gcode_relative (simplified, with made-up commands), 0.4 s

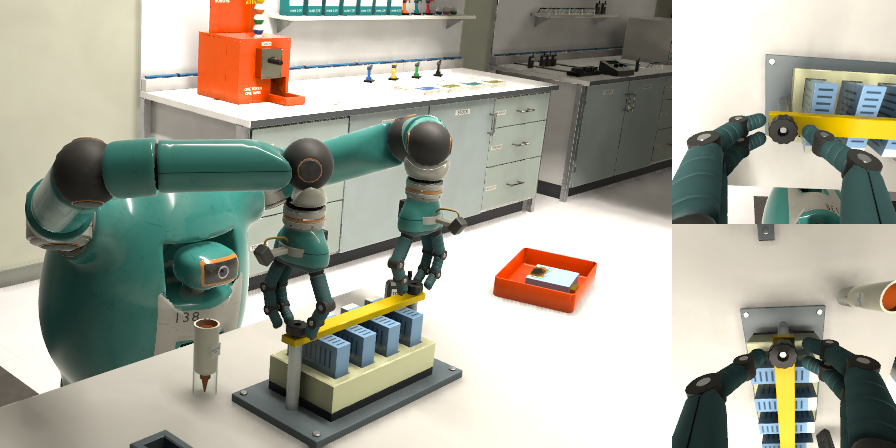R 512 -131 153, 0 0 -100, -100 -2 0, 40, tips 0 -29 146, 12 28 147, -12 27 147. L 510 140 153, 0 0 -100, 1 -100 0, 39, tips 0 29 145, 12 -27 146, -12 -27 146. Base. Camera 1349 -989 676, -64 71 -30, 72 69 7

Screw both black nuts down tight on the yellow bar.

T1 G91 G1 X0.4 Y0.4 Z-1.9 A0.0 B0.1 C43.8 S39.8
T2 G91 G1 X0.2 Y0.5 Z-1.6 A0.2 B0.1 C43.9 S38.8
